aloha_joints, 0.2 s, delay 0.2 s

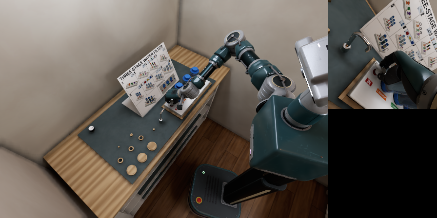R joints 84 66 -121 117 23 -61 87, 481 -291 80, 0 -19 -98, 99 -15 3, 12, tips 13 33 124, 23 61 126, 4 59 125, -10 43 56, -22 42 51. Torso joints 768. Base. Camera 338 348 954, 17 -54 -82, -96 -29 0
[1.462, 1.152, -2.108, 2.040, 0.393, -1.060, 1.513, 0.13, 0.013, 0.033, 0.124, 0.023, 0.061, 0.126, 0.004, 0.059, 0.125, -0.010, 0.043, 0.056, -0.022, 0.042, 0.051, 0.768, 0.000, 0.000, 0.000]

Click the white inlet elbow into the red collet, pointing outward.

[1.451, 1.142, -2.103, 2.035, 0.393, -1.080, 1.539, 0.01, 0.020, 0.068, 0.107, 0.020, 0.041, 0.118, 0.005, 0.044, 0.117, -0.010, 0.043, 0.056, -0.022, 0.042, 0.051, 0.768, 0.000, 0.000, 0.000]
